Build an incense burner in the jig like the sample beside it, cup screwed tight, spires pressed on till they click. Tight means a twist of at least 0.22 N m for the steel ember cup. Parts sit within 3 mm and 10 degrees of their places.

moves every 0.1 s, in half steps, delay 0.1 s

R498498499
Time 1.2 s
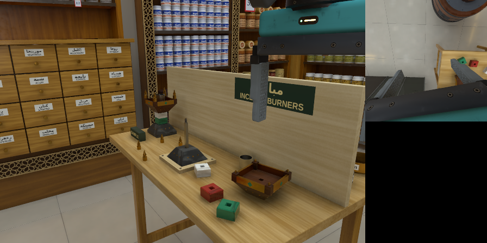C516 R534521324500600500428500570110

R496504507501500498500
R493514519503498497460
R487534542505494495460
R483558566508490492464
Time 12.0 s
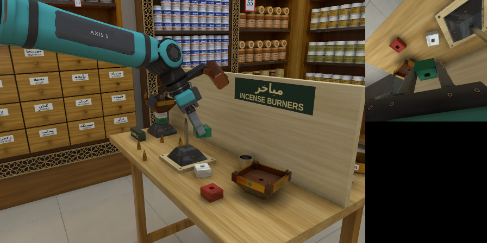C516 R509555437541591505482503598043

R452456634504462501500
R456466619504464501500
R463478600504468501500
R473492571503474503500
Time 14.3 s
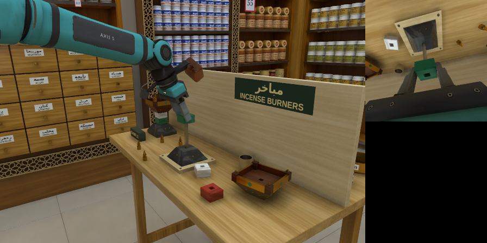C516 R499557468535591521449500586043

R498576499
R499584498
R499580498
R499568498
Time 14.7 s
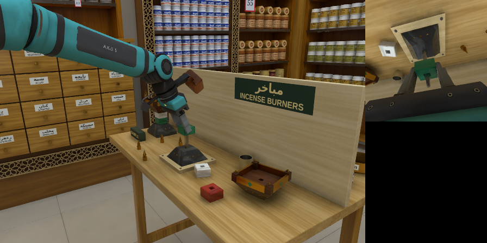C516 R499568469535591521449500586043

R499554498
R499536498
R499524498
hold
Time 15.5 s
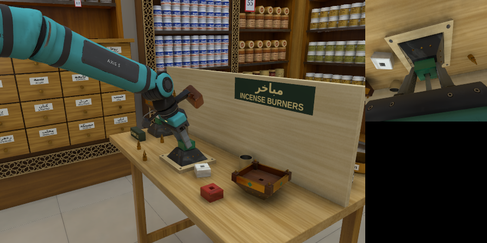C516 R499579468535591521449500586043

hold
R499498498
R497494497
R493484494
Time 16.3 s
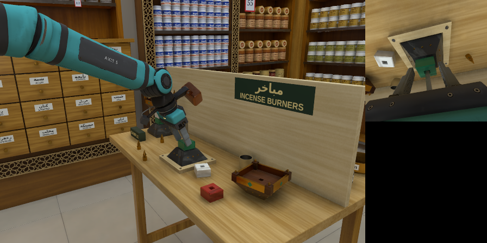C516 R497576468535591522447500585056

R495472488502462501500
R500484484504456501500
R502490476504456501500
R502492469504460501500
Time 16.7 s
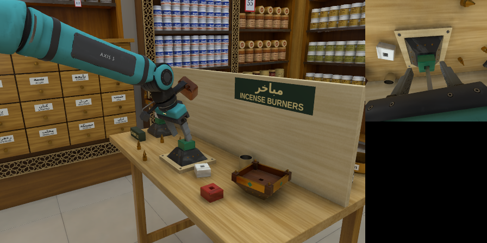C516 R496571466529591529431499572062

R503494466502466501500
R504496470500472500500
R505498474500480500500
R503500480500486500500
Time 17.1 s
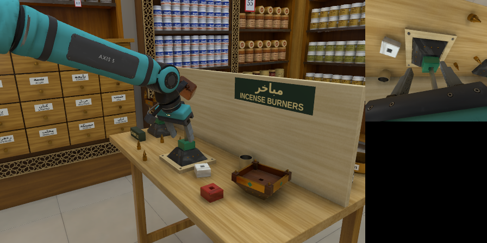C516 R497571461523591535419498558062

R504500485
R501500490500494500500
hold
hold
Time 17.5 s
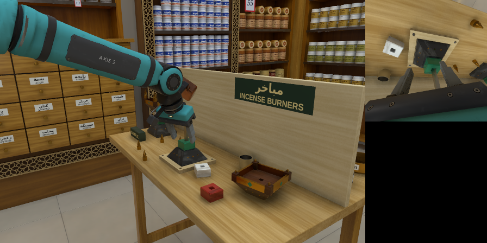C516 R498571459521591536416498554062

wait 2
R503498497500496500500
R508496492500490500500
R517498482502478499500
R524500473502468499500
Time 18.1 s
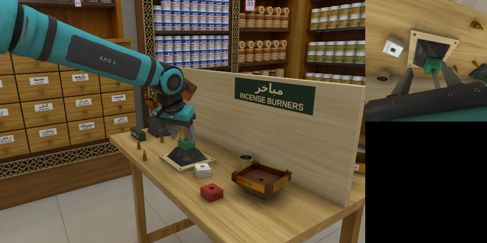C516 R498571458520591537415498552062

R528504464502458499500
R531510461502452499500
R535520455502448499500
R537526452502448499500
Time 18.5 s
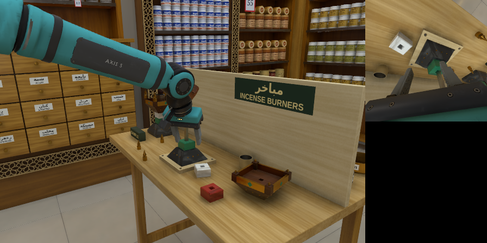C516 R502572454513590541406498534062

R538530450501450498500
R536530450501452498500
R531526454501458498500
R525522461501464498500
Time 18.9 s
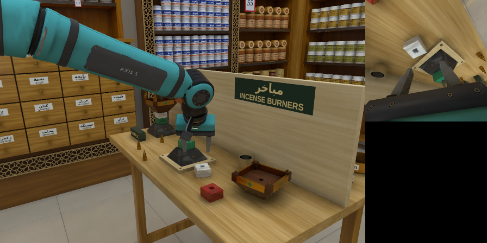C516 R508577446502590544400499507062

R517520474501472498500
R511518482500478500500
R504516491500486500500
R501514496500490500500
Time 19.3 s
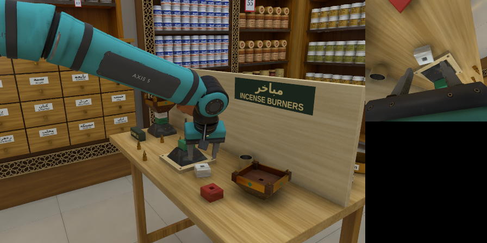C516 R512580441495590544401500489062

R498508499
hold
hold
hold
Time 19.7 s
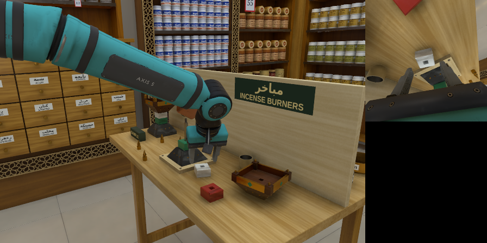C516 R512582441493590544401500484062

R498508501
R497520503498500499500
R497534505
R496542507
R496542507
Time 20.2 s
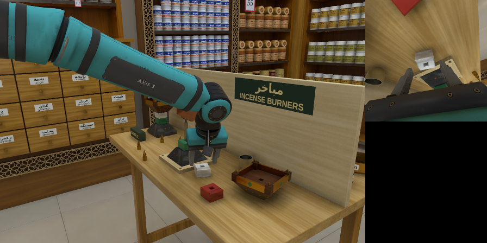C516 R512585441493590543401500484062

R497536505
R497524503
R498516501
R498508501
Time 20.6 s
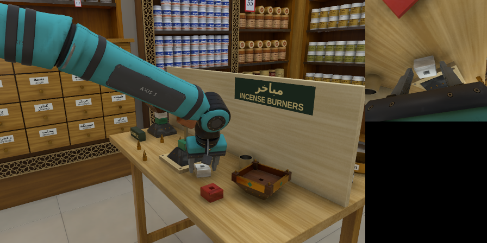C516 R512591442493590543401500484062

hold
hold
R498498499501500498460
R498498499501500498460
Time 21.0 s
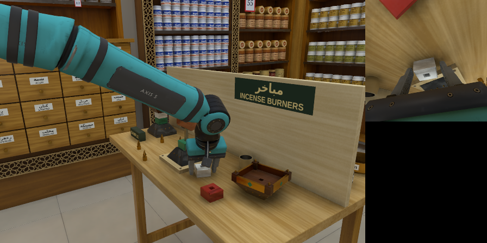C516 R512593443493590543401500484062

R498498499500500500460
R498498499500500500490
R498494499500500500490
R498482499500500500490
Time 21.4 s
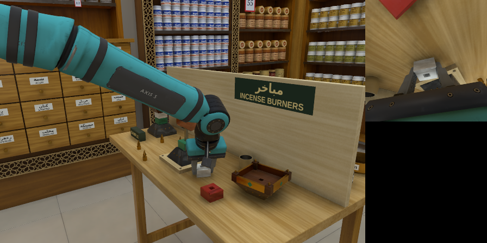C516 R512593443493590543401500484043

R498468499
R498456499
R498452499
R500458500
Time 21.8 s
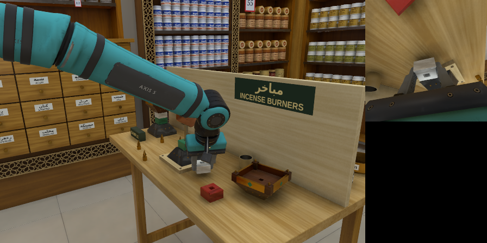C516 R511588443493590543401500484043

R498468499
hold
hold
hold
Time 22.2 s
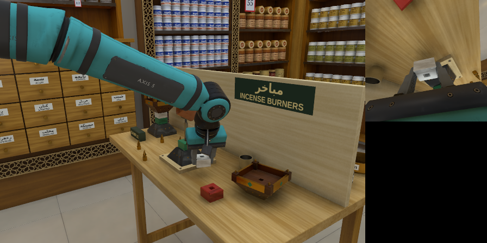C516 R512584443493590543401500484043

hold
R500488500501506498500
R499478502501512498500
R496466507501524498500
R494456515500534500500
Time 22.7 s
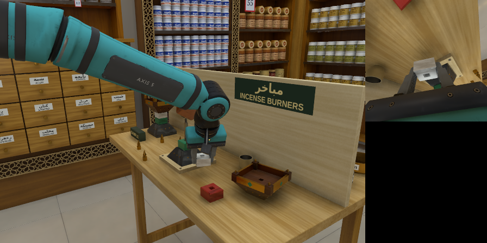C516 R512583443494590543401500487043

R490450522500544500500
R488446528500548500500
R486442531501552498500
R486438531501552498500
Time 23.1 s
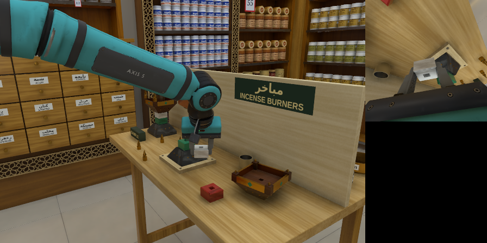C516 R511576446503590543400500508043

R486434531501552498500
R486430531501552498500
R484424531501554498500
R486418531502554499500
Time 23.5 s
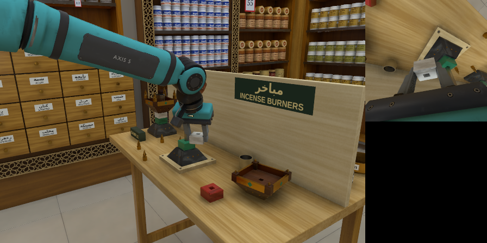C516 R509567451516590540407501536043

R485412533502554499500
R482412537502552499500
R475424549502552499500
R470440560502550499500
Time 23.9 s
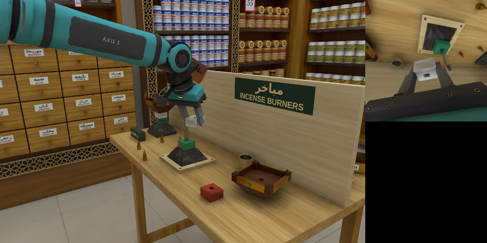C516 R507554456527590534421501561043

R467466564502544501500
R468486558502538501500
R474502543502530501500
R482508528502522501500
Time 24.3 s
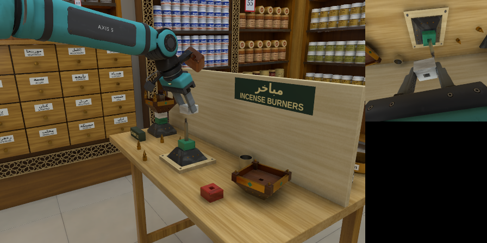C516 R502548465535590527439500579043

R490510516500514500500
R494510507500510500500
hold
R498502499
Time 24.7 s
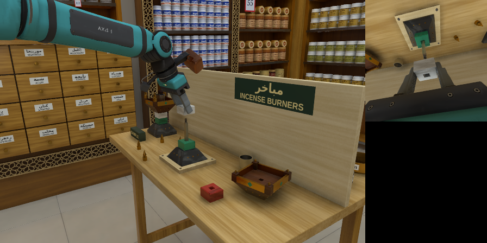C516 R500549469537590523447500585043

hold
hold
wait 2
R499506498
R499514496
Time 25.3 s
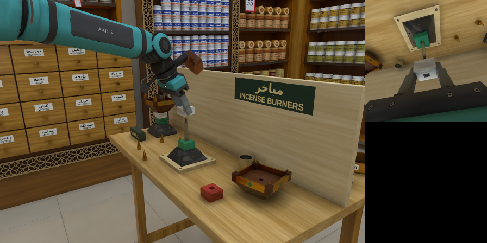C516 R500550469538590523448500586043

R499522496
R499526498
R499530498
R498534499
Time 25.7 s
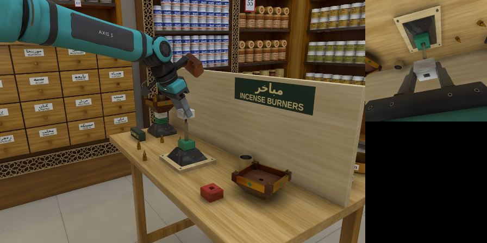C516 R500553469538590523448500586043

R498540499
R499548498
R499560498
R499568498
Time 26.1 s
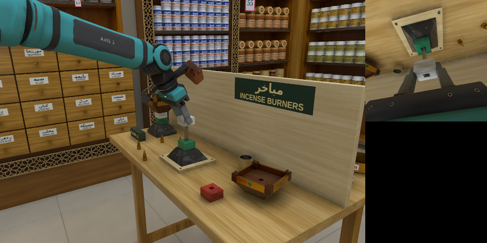C516 R500561469538590523448500586043

R499564498
R499554498
R499538498
R498526499
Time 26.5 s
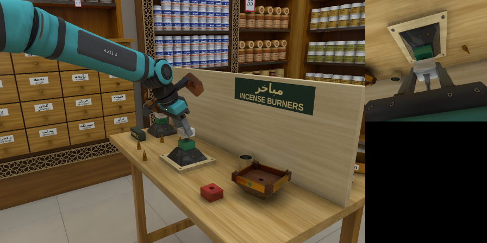C516 R500570469538590523448500586043

hold
hold
hold
R501502498500500500513
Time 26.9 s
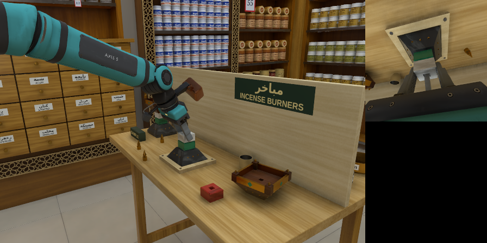C516 R500573469538590523448500586043

hold
hold
hold
R497494497
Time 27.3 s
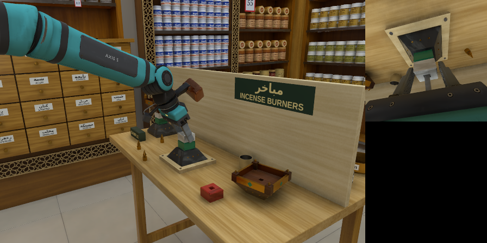C516 R500574469538590523448500586056

R493484496
R486470490
R474450474499496502500
R468436456499490504474
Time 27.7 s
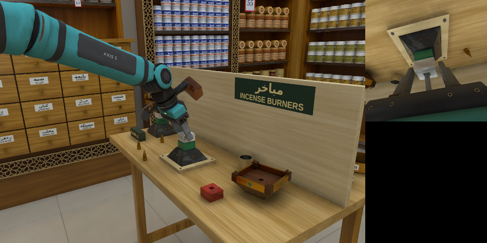C516 R499571469538590523448500586056

R486442426498484506500
R515462405498484506500
R557482395499486504500
R586496401498490499500
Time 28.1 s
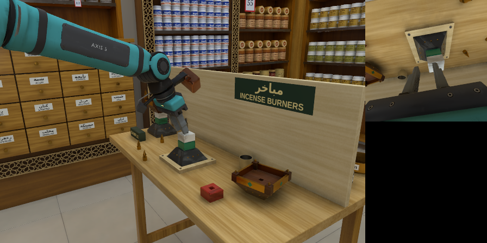C516 R498564457533591525442499581030

R604504405499492498500
R609510407499492498500
R609516407501492498500
R607520406501490496500
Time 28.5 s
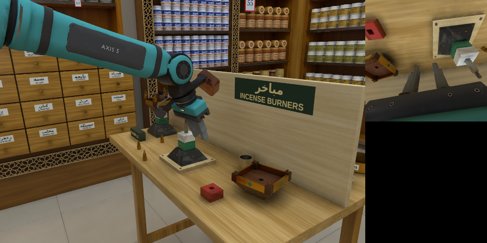C516 R513564443532591526438500578030

R604522410501490496500
R599522414503490497500
R586520425503492497500
R570520438503492497500
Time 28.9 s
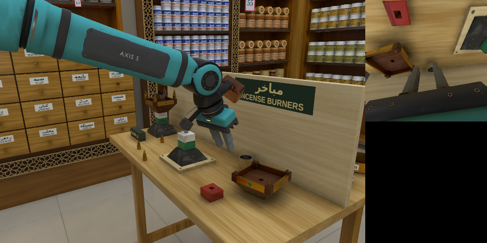C516 R530568429532590529433499575030

R551520456
R535520470501496496500
R521518483
R510514492501498498500
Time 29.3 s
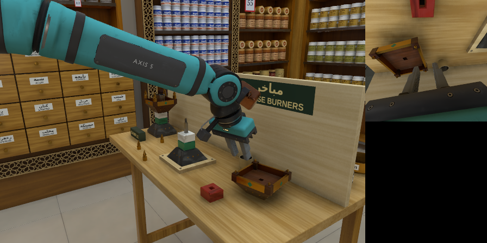C516 R538572422532589531431499572030

R503508497
hold
hold
hold
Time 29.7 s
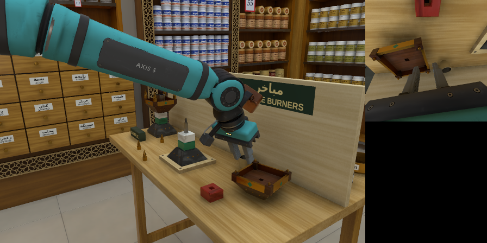C516 R540574421532589532430500572030

R499506502
R501518504
R502530507
R504538507
R502538507
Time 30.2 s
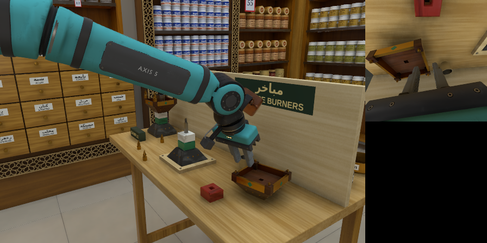C516 R540577422532589532430500572030

R503532505
R501524502
R499514502
hold
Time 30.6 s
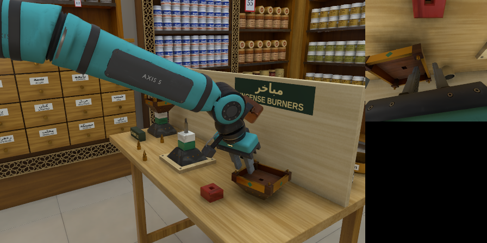C516 R541582422532589532430500572030

hold
hold
R498498499498500499470
hold
hold
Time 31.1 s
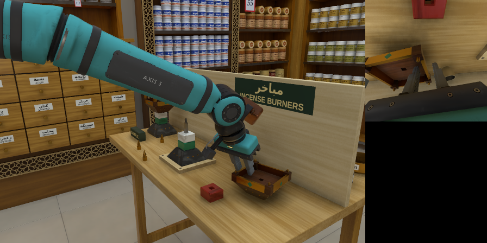C516 R541583423532589532430500572024

hold
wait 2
R498490499
R498476499
R498462499
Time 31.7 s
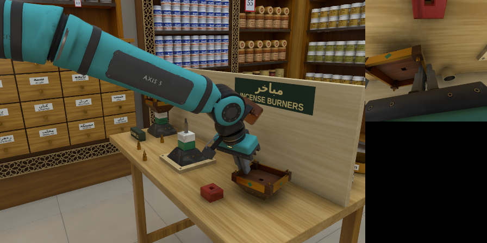C516 R541583423532589531430500572006

R498450499501500498500
R498450499
R498460499
R498472499
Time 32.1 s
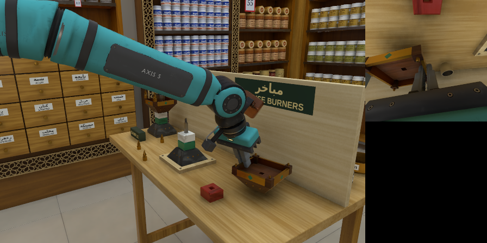C516 R541577423532589532430500572006

hold
R498490499
hold
R498496499499500498500
